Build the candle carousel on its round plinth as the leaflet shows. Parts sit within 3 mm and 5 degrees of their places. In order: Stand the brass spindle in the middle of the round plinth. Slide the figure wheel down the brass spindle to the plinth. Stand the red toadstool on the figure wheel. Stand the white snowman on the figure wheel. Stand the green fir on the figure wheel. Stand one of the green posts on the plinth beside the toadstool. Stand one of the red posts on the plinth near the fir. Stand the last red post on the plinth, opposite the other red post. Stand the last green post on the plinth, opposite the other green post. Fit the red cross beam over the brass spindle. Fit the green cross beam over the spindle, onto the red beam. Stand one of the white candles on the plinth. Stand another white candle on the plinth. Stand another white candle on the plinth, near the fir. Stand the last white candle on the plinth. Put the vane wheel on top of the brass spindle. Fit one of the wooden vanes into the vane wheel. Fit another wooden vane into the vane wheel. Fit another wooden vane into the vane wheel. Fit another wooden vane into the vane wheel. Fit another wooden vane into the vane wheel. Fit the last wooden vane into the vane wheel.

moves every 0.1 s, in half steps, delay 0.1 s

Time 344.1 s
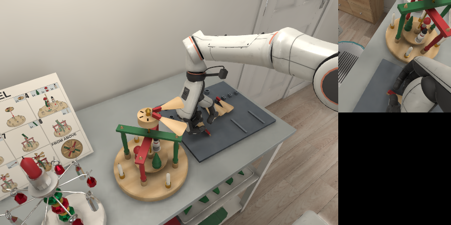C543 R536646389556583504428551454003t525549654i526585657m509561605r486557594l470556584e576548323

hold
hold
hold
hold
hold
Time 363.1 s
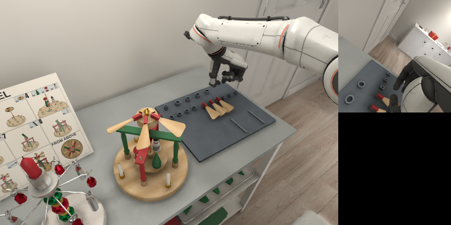C543 R555635434500600500585500552002t524549655i526584657m509561605r486557594l470555584e579549325

R505556507
R501530498
hold
hold
R500498500500502500500
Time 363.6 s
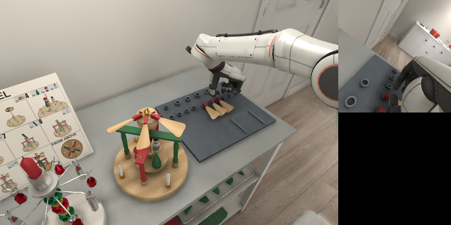C543 R556645435500600500585500552002t524549655i526584657m509561605r486557594l470555584e578550327

hold
hold
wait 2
R500496497
hold
hold
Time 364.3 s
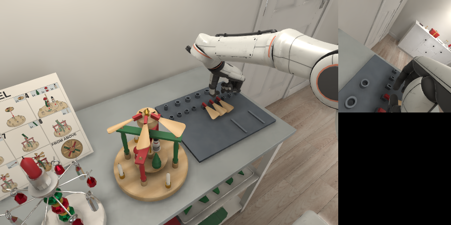C543 R556645435500600500586500551002t524549655i526584657m509561605r486557594l470555584e578550327

R500498497
hold
hold
R501516498
R501530498
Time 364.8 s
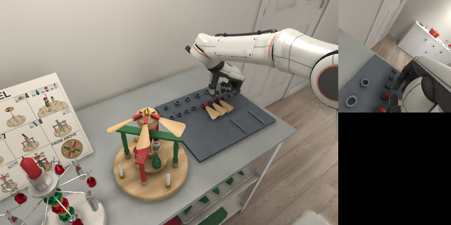C543 R556646435500600500586500551002t524549655i526584657m509561605r486557594l470555584e578550327

R501534498
R501526498502498501500
R501514498
hold
hold
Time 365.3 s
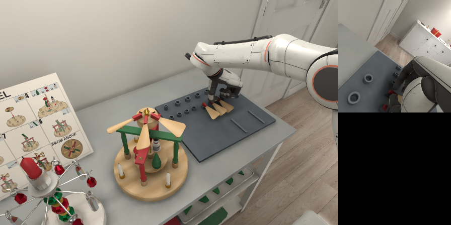C543 R556652435500600501585500552002t524549655i526584657m509561605r486557594l470555584e577551329

Rt500503500i500497500
Rt500505500i500495500
Ri500495500
Rt500504500i500494500
Rt500504500i501494500
Rt500499499i500497499
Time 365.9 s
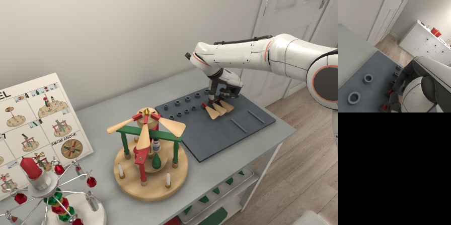C543 R556652435500600501585500552000t524554655i526579658m509561605r486557594l470555584e577551329

Rt501502497i501497497m500500499r500500499l500500499
Rt501503497m500500496r500501497l500501497
Rt501505498i501496498r500500496
Rm500500495r500500496l501501496
Rt501506498i501495498m500500495r500500496l501501497
